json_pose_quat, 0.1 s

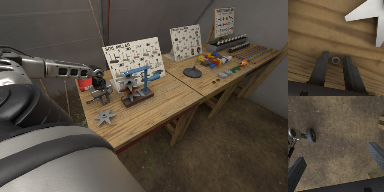R 160 -553 1091, 0 0 -100, 0 -100 0, 110. L 288 548 812, 0 0 -100, -98 18 0, 26. Base. Head 42 43. Camera 101 56 1298, 54 50 -68, 68 -74 0
{"right": {"position": [0.160, -0.553, 1.091], "rotation": [0.000, 1.000, 0.000, 0.000], "gripper": 0.110}, "left": {"position": [0.288, 0.548, 0.812], "rotation": [0.001, -0.641, 0.767, 0.001], "gripper": 0.026}, "base": [0.000, 0.000, 0.000], "head": [0.742, 0.748]}

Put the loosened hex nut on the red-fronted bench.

{"left": {"rotation": [0.000, -0.642, 0.767, 0.001], "gripper": 0.029}, "head": [0.740, 0.748]}
